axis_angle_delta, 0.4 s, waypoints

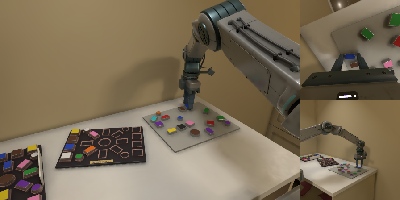R 702 -209 32, 0 2 -100, -97 24 1, 43. Base. Camera 31 319 469, 80 -40 -45, -45 -89 -1

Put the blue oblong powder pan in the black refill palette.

position: 0.0 0.0 -0.7
base: 0.0 0.0 0.0
